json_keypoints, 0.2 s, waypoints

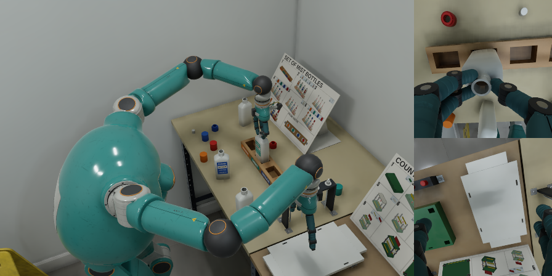R 551 -329 1030, 0 -1 -100, 0 100 -1, 126, tips 0 -75 146, 12 74 147, -12 74 147. L 572 218 952, 0 3 -100, 9 -100 -3, 14, tips 0 16 145, 12 -14 146, -12 -15 146. Base. Camera 204 -1132 2078, 8 77 -63, 98 -17 -8
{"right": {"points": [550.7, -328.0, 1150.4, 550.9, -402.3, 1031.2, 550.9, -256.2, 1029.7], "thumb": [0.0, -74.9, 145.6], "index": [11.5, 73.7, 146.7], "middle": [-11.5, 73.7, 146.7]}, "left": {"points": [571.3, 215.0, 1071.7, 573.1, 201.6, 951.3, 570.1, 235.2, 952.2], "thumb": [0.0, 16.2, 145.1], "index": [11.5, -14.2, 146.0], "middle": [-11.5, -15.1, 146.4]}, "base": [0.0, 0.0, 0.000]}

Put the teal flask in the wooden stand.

{"right": {"points": [550.0, -329.2, 1149.5, 549.8, -402.1, 1029.4, 550.1, -256.0, 1029.6], "index": [11.5, 73.6, 146.8], "middle": [-11.5, 73.6, 146.8]}, "left": {"points": [573.2, 214.7, 1047.7, 574.4, 208.1, 927.5, 572.7, 228.0, 928.0], "thumb": [0.0, 3.1, 139.9], "index": [11.5, -4.3, 142.2], "middle": [-11.5, -4.8, 142.6]}, "base": [-0.7, 0.2, 0.000]}
